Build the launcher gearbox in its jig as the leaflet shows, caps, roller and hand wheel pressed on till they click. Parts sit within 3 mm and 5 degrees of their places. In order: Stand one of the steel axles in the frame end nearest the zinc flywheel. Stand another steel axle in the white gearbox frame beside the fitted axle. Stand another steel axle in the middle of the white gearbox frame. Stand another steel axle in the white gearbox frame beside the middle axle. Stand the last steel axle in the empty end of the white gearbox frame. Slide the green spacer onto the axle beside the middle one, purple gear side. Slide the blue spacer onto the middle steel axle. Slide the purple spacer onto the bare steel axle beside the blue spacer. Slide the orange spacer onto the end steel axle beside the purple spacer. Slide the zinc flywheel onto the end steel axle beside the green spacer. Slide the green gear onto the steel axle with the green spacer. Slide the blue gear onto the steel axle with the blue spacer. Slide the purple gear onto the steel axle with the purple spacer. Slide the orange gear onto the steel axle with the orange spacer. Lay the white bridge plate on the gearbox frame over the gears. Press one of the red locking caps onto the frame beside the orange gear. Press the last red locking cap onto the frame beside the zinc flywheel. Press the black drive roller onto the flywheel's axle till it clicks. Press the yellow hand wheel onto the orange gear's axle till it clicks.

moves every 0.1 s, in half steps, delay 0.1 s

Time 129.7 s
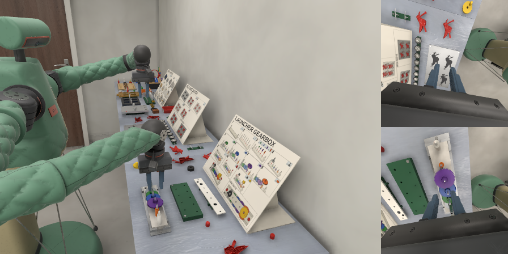C522 R474635436500600500405500469030e401578333 L443586561500600500405500470025e396556676

R493498609
R489504611
R490508608500502500500e596532570
R489512611e596530575
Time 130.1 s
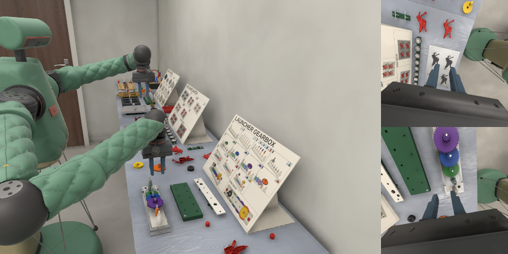C522 R473635459500600500405500469030e419585344 L443586561500600500405500470025e396556676

R493514609e591532579
R491520610e589534584
R491524605
R492530603
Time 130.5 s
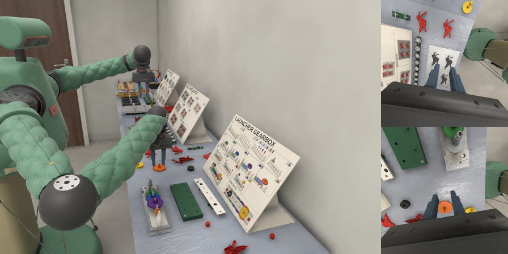C522 R471639481500600499405500470030e438591360 L443586562500600500405500470025e396556676

R493532585
R493534562
R496526535
hold
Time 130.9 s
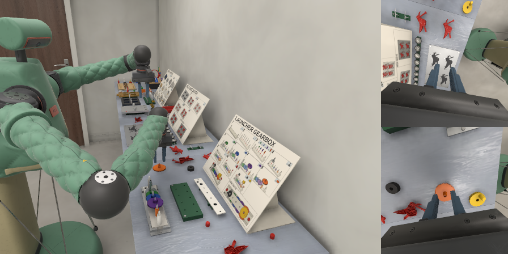C522 R470646499500600499405499470030e450598375 L443586561500600500405500470025e397556675

R497500503
hold
hold
R496520502
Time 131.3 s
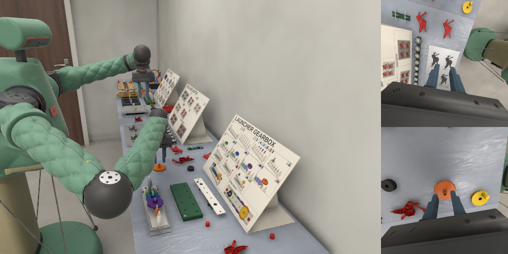C522 R469648500500600500405500470030e451599377 L443586561500600500405500470025e397556675

R496538500
R496536500
R497516499
hold
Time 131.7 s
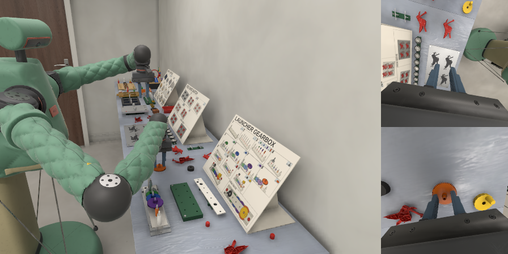C522 R469653500500600500405500470030e450601376 L443586561500600500405500470025e397556675

hold
R498496501500500500470
hold
hold
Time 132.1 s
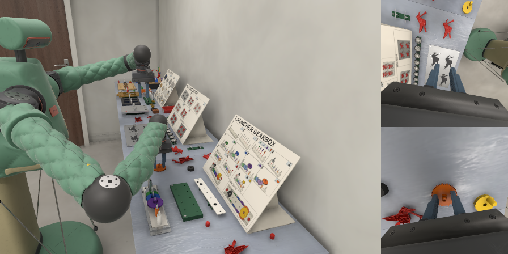C522 R469654500500600500405500470021e450602376 L443586561500600500405500470025e397556676

hold
hold
hold
R498476496
R498452486
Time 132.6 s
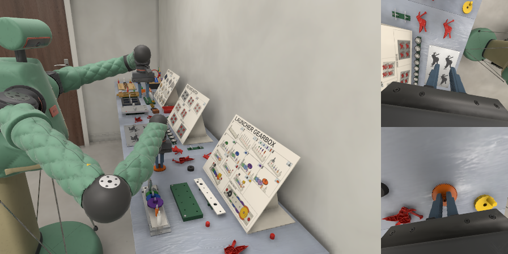C522 R469654500500600500405500470011e450602376 L443586561500600500405500470025e397556675

R501434460
R503430430e464454446
R507436409
R506448398
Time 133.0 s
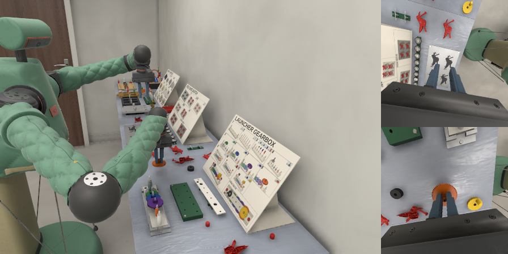C522 R470641490500600500405500470011e445595369 L443586561500600500405500470025e397556675

R506462394
R508468393
R509474390
R509480390
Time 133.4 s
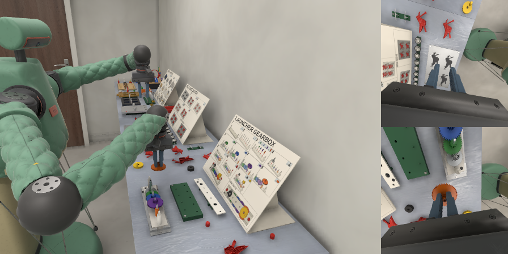C522 R472634468500600500405500470011e429587352 L443586561500600500405500470025e396556676

R508484388
R508488388
R507492387
R509496390
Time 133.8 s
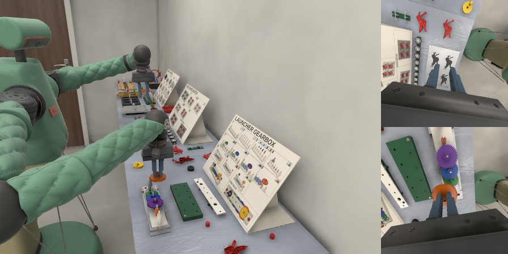C522 R475632444500600500405500470011e410581338 L443586561500600500405500470025e396556676

R509502390
R507510396
R505518421499500498500
R503522444
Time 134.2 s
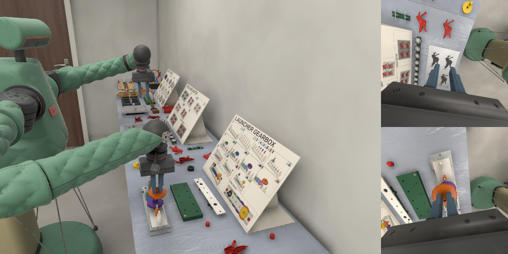C522 R477634422500600500405500470011e393576330 L443586561500600500405500470025e396556676

R502514475
hold
hold
R496496502
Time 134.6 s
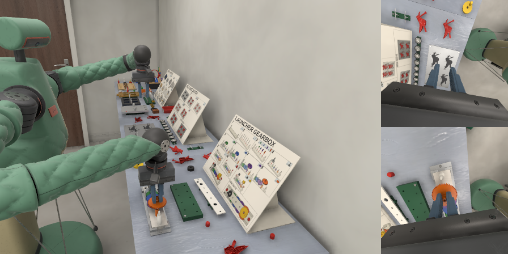C522 R478637417500600500405500470011e388574328 L443586561500600500405500470025e396556676

hold
hold
R496498502
R496502502
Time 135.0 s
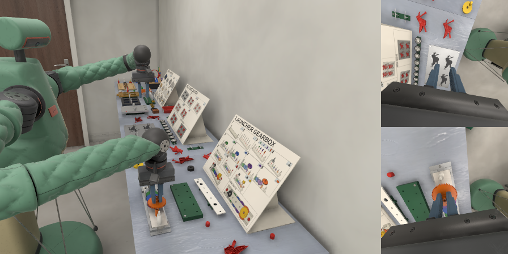C522 R477637417500600500405500470011e387574328 L443586561500600500405500470025e396556676

R496512502
R498516501
R498510501
hold
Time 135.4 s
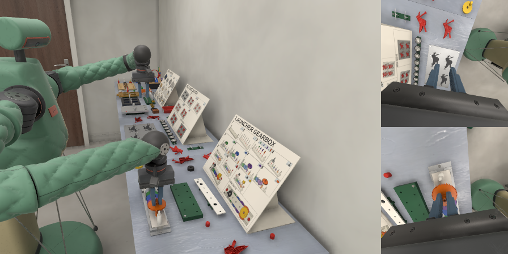C522 R477640417500600500405500470011e387574328 L443586561500600500405500470025e396556676

hold
hold
R498508501
R498518501
R498514501
